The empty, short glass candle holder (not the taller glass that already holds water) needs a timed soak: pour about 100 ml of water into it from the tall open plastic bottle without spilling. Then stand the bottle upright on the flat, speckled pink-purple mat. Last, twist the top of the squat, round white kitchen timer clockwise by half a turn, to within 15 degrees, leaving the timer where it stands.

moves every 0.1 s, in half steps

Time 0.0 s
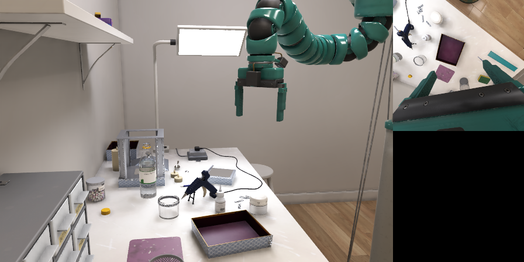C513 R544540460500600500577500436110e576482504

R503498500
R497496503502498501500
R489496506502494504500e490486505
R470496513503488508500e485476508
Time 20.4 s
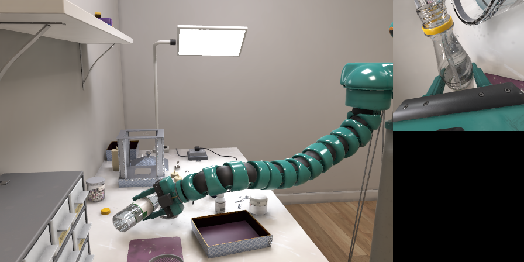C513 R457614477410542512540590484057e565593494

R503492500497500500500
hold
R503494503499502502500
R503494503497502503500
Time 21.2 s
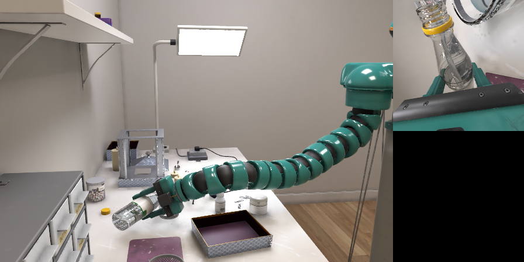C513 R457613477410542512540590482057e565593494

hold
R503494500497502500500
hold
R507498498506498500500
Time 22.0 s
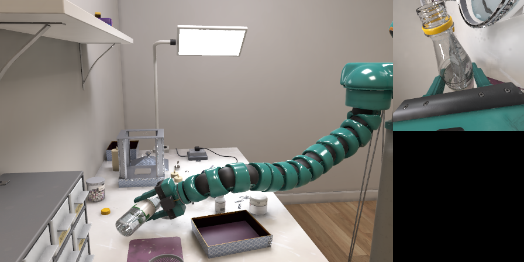C513 R459615476410542512542591499057e566595494

R515486498532484497500
R516476500532482497500
R514470502532480497500
R513470498530480497500
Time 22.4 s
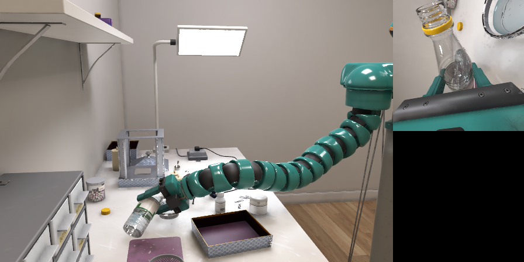C513 R462611476410542509543586527057e568595495

R512468495531478498500
R512470492531478498500
R513470488530478500500e501482511
R513470485530478500500
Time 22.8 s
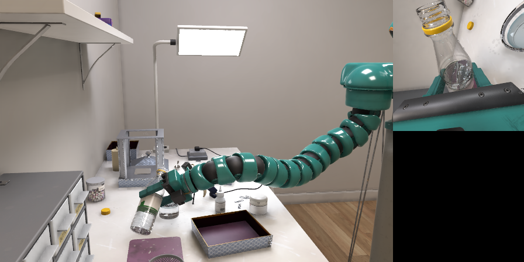C513 R464606474410543505539576552057e569593497

R515472483531478501500
R514476478531478501500
R513478477531478501500
R513478477531478501500
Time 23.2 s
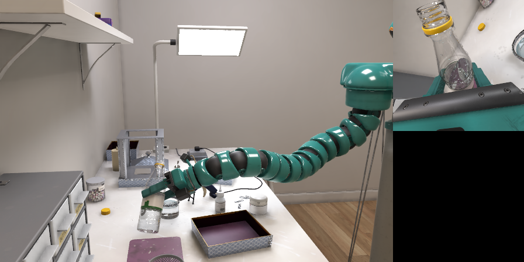C513 R466602470409542500529561574057e571589498

R515478474531476501500
R515482471531478501500
R515486471531478501500
R515486468530478502500
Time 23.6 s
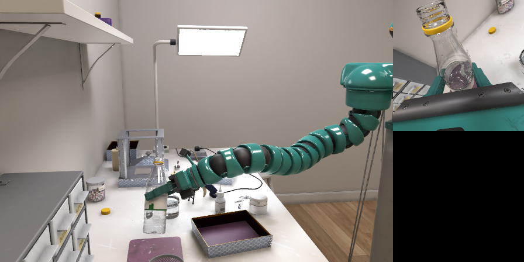C513 R468599464409542496515542590057e571583499

R514486469530478502500
R515494465531478501500
R513494467531478504500
R516502466531476504500
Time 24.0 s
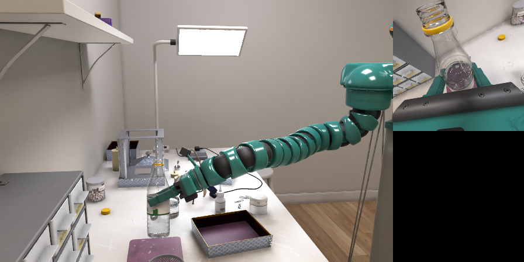C513 R471598456410542491500520598057e570575500

R515504465530476505500
R512512471527480503500
R511516475521484503500
R512520481514490502500
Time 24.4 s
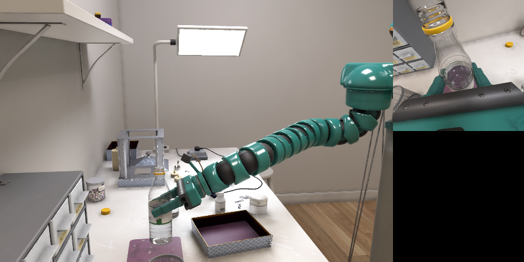C513 R472601451410542487487503599057e570570499

R510518485
R507510492
hold
hold
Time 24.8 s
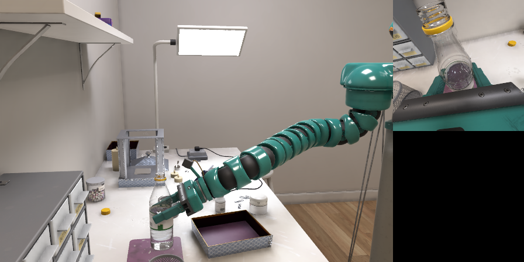C513 R473604449410542487485500599057e570571497

hold
hold
R504496501500500500505
R502496501
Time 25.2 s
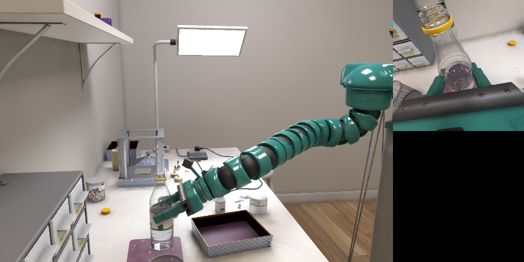C513 R473604449410542486485500599057e570571497

hold
hold
hold
hold
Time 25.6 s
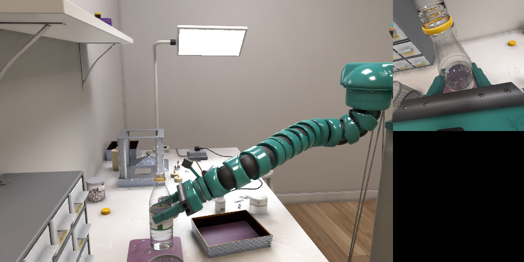C513 R473604449410542487485500599056e570571497

hold
R504500501
R504506501
R503510500
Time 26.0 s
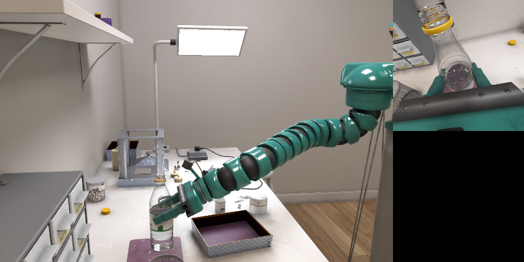C513 R473606449410542487485500599056e570571497

R503512500
R504510501
R504506501500500500527
hold
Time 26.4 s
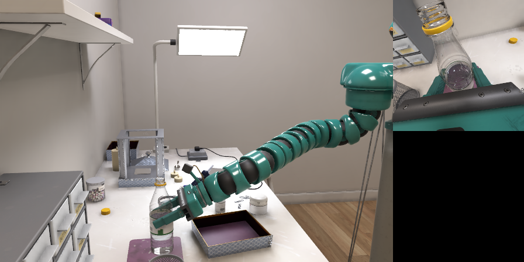C513 R473608449410542487485500599056e570573497

hold
R503500500
hold
R503498500
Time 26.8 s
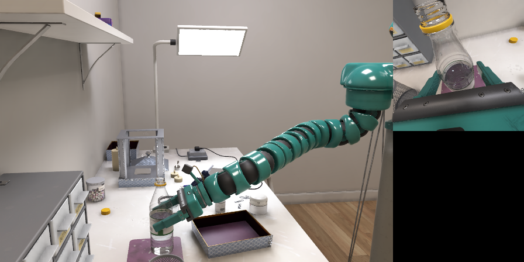C513 R473608449410542487485500599083e570574497

R504496501500500500527
R509494502
R517490502
R530482505
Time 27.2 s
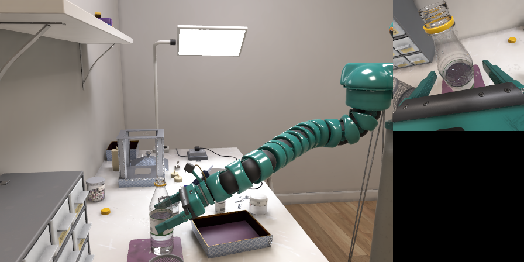C513 R475607449410543487485500599110e571573498

R540478506
R538480502
R528484501
R523482499500500503500
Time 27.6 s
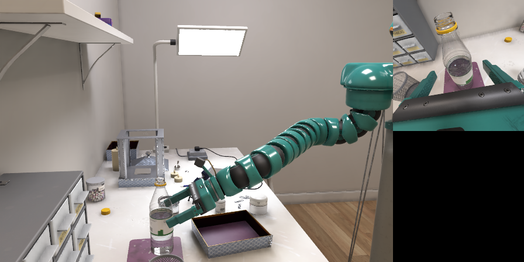C513 R482603450410542486485500599110e576571501

R521484503e542604473
R520488510e549600469
R521492521500504500500e546576469
R531488525e554560463
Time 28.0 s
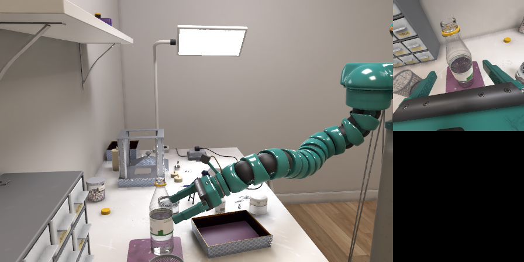C513 R486602451411543486485501599110e583585497

R543478514e561542455
R546472506e558526455
R537480506e543516466
R523488504e523508480
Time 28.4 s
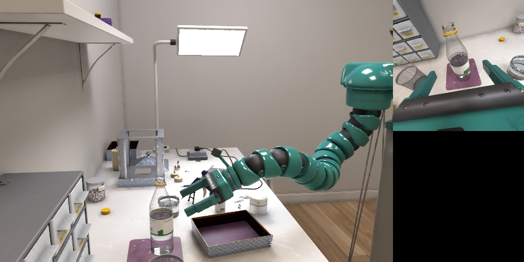C513 R494597452410542486485501599110e594591489

Re509506489
hold
R504496498
hold
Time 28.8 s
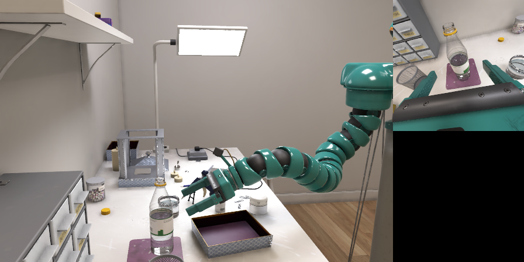C513 R494597452410542486485501599110e596592488

R503496500
hold
R502496501
R503490500e497494500
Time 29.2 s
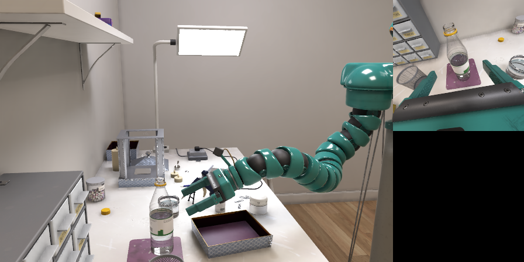C513 R494597452410542487485501599110e596592488

R503484500e497486500
R503476500e497478500
R503470503e496472502
R503462500e496466502
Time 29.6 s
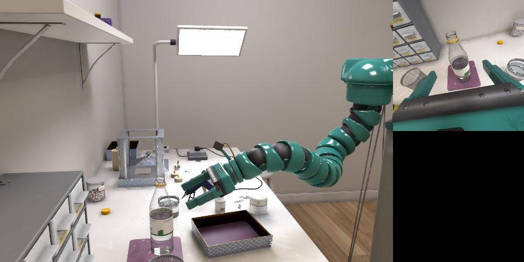C513 R494592452410542487486501599110e596587488

R503456500e496460502
R503448500e496454502
R504446501e496452502
R503452500e497456500
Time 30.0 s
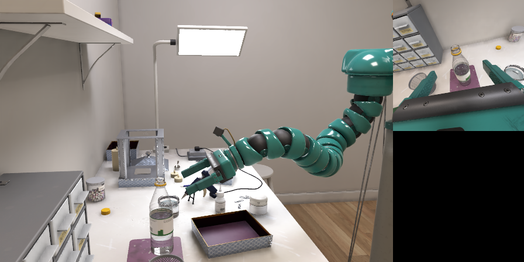C513 R494581452410542487486501599110e596578488

R503452500e496456499
R503452500e497456500
R503454500e497456500
R503452500e496454502
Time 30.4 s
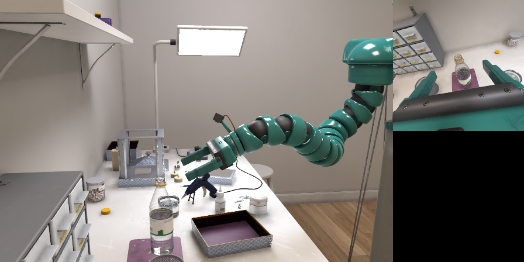C513 R494573452410542487486501599110e596569488

R503450500e496454502
R504454501e497458500
R504458501e497460500
R503454500e497458500
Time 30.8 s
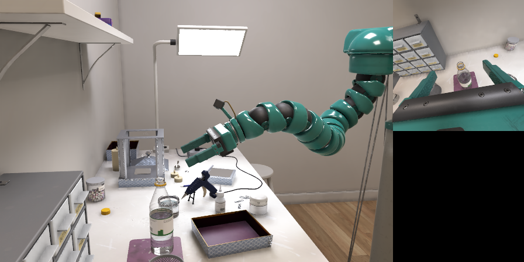C513 R494563452410542487485501599110e596559488

R502454501e496456502
R503452500e496456502
R504458501e497460500
R503456500e497458500
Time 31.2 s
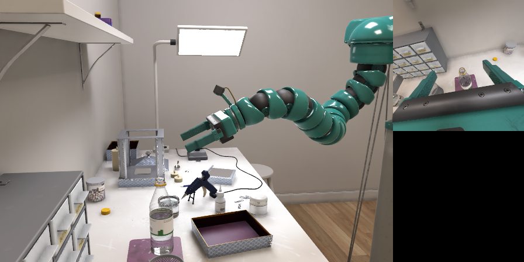C513 R494554452410542487485501599110e596550488

R503452500e497454500
R503448500e496452502
R504452501e497456500
R504452501e497456500
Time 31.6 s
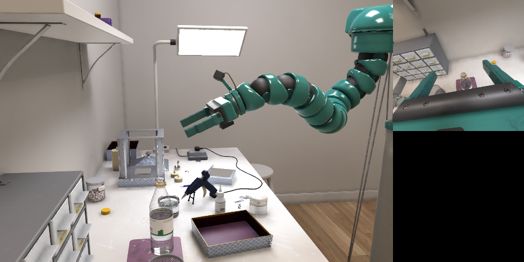C513 R494544452410542487485501599110e596541488

R503454500e497456500
R503450500e496454502
R503454500e496456502
R504454501e496456502
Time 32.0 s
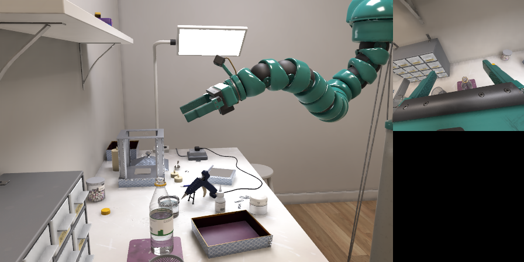C513 R494535452410542487485501599110e596531488

R504454501e497458500
R504454501e497458500
R503454500e496456502
R503454500e496454502
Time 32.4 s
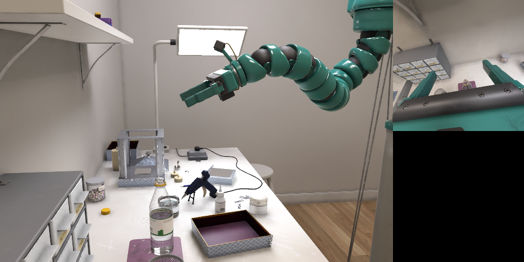C513 R494526452410542487486501599110e596522488

R503448500e496452502
R504450501e497454500
R504450501e497454500
R504452501e497454500
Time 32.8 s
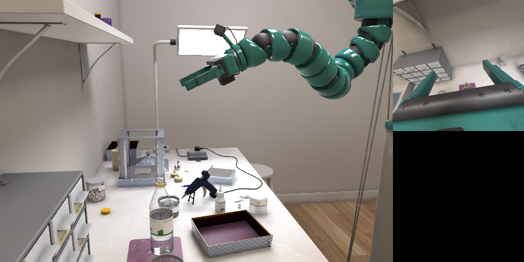C513 R494516452410542487485501599110e596512488

R503456500e496458502
R503464500e497464500
R504472501e497472500
R504480501e497482500
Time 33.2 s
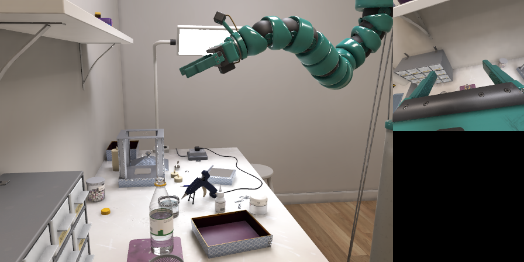C513 R494510452410542487485501599110e596504488

R504488501
hold
hold
hold
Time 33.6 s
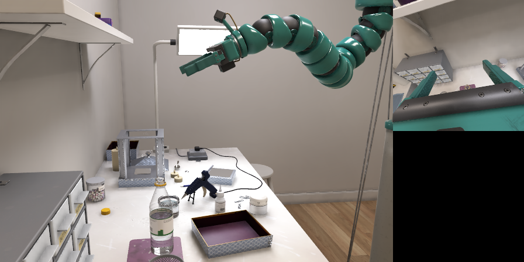C513 R494509452410542487485501599110e596504487

R509502505500500497500
R514512512497502495500e508510494
R524530521492504491500e520524486
R535546530489508485500e530534481
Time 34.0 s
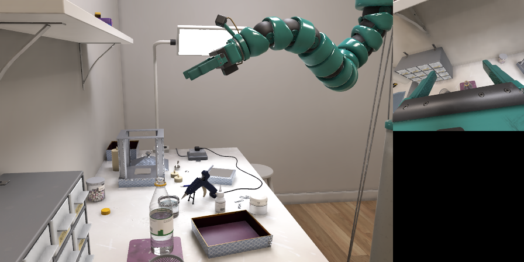C513 R497514455413546486487505599110e599506486

R547566544489510479500e534540482
R553572552486512477500e537544488
R560584559484516473500
R563582558484518470500
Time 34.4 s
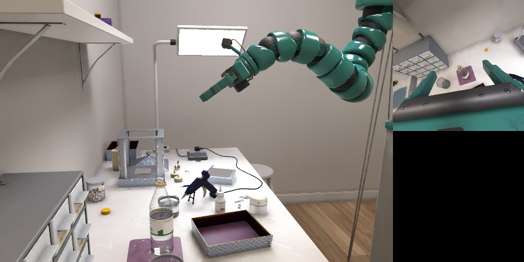C513 R508530466421560488498517598110e608514484

R566584561485518468500
R566584561485518468500
R565582563487520470500
R568586560488522468500
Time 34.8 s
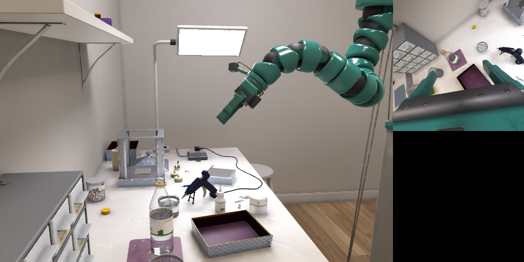C513 R521548478434574490515527595110e615518486

R566584561488524468500e510542516
R566584561488524468500e504540522
R565584563489526467500e506532524
R565588560491528465500e503526524
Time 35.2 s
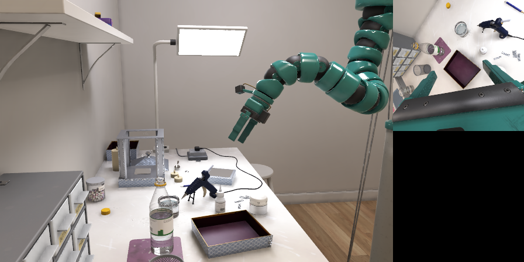C513 R534566491451587492537529588110e619525490

R563586558491530465500e496526526
R563590558492532464500e492526527
R560592556495534463500e486528528
R557590550496534462500
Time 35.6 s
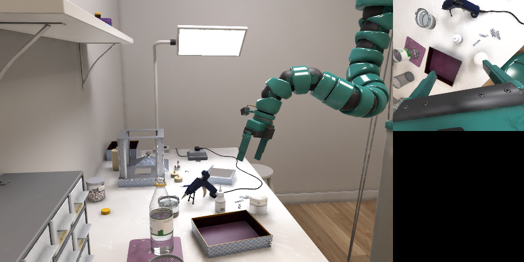C513 R546585502473596496563521575110e618531495

R551588542498534463500
R543584533501532466500
R533572526502528470500e465522528
R525562517501524474500e468514525
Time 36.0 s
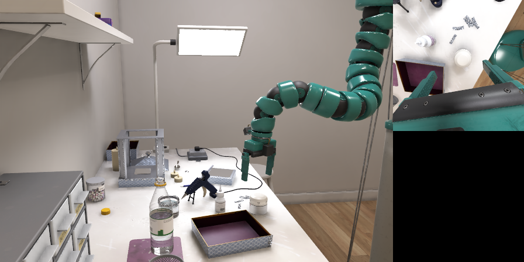C513 R554602509496600500581503559110e613538501

R516548509499514486500e479514521
R509540505
R504528501500500500500
R502516501
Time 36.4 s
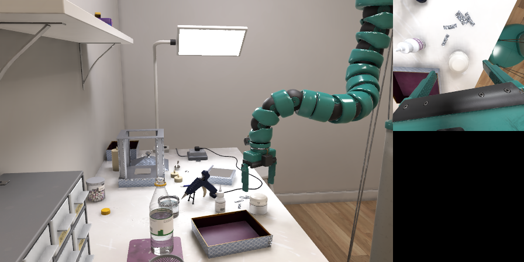C513 R556610509500600500583499555110e610541505

R500506500
hold
hold
hold
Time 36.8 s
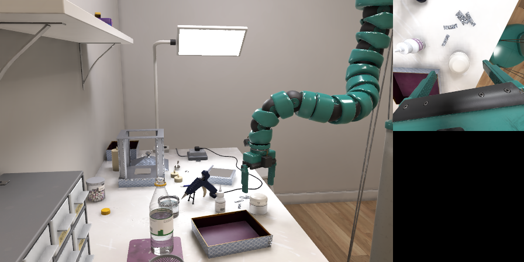C513 R555611510500600500583500555110e610542505

R503506500500500500492
R503516500
R504528501
R506534500499500502492
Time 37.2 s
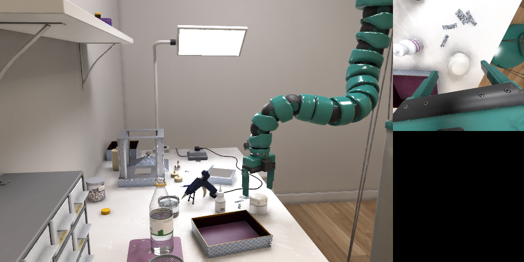C513 R555616510500600500583500555094e610543506

R504532498
R503526500500500500492
R503518500
R502510501
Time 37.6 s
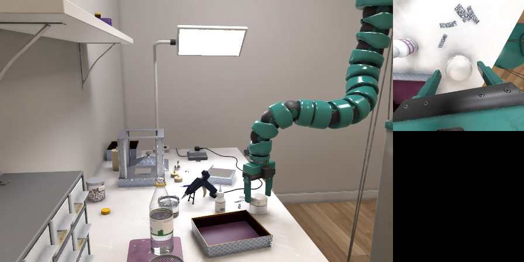C513 R556621509500600500583500555086e610547508

hold
hold
R503498500499500502492
hold
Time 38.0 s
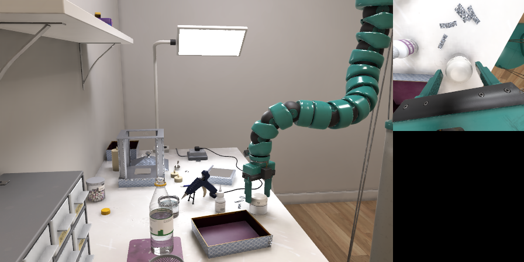C513 R556621509500600500583500555078e610547508

R503498500500500500492
hold
R503498500500500500492
hold
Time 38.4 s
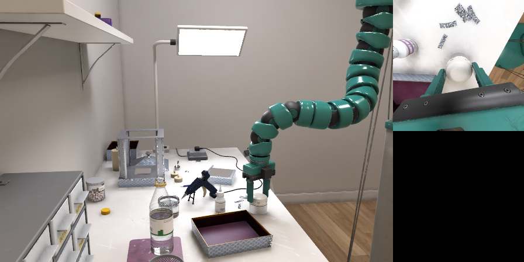C513 R556621509500600500583500555062e610547508

R503498500500500500492
hold
hold
R502502501
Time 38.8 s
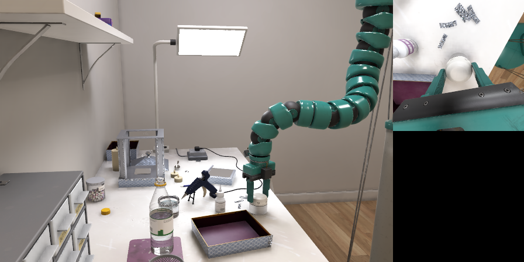C513 R556621509500600500583500555061e610547508

R502506501500500500492
R502508501
R502510501
hold
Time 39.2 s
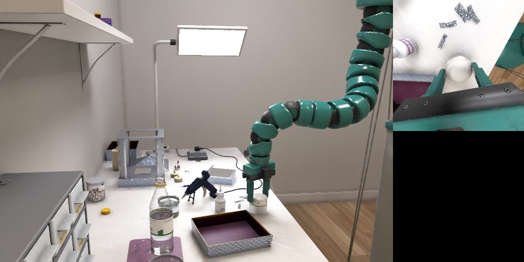C513 R556621509500600500583500555061e610547508

hold
R503512500502506501500
R504512501502516501500
R504512501502530501500
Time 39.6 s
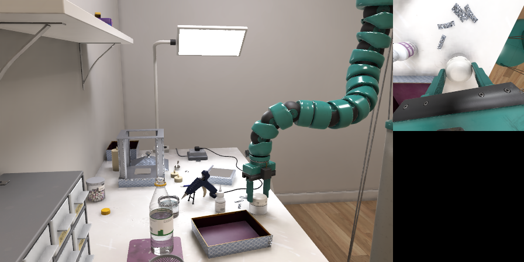C513 R556621509500600500587500549061e610547508

R504512501500544500500
R504514501500552500500
R503514500500558500500
R503514500501560498500
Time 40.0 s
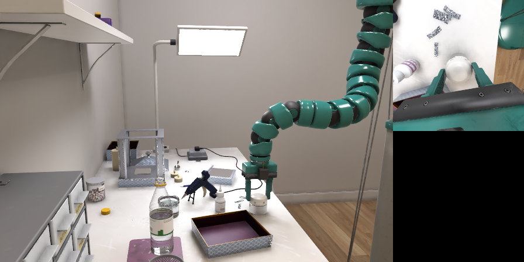C513 R556621509500600500599500513061e610547508

R503514500501562498500
R504514501501562498500
R504514501501560498500
R504514501501560498500
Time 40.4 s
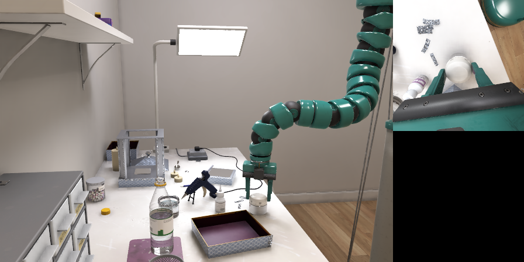C513 R556621509500600500595500470061e610547508

R504514501501560498500
R504514501501562498500
R504514501500562497500
R504514501498562499500
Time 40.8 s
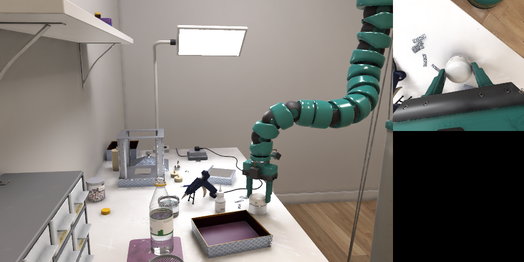C513 R556621509500600500574500432061e610546508

R504514501500560500500
R504514501500560500500
R504514501501560498500
R504514501501562498500
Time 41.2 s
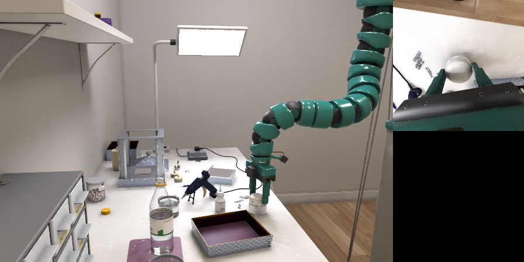C513 R556621509499600500539500408061e611546507

R503516503500562500500
R503514503500562500500
R504516501498560499500
R504514501500560497500
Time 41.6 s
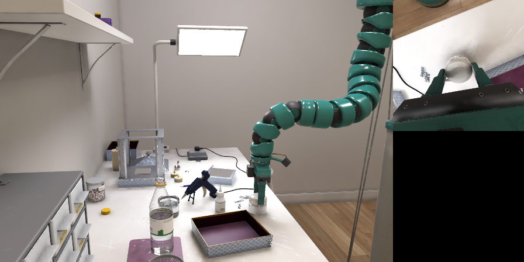C513 R556621509499600500502500400061e611546507

R504514501500560497500
R504516501500562500500
R506516502500562500500
R506514502500560500500
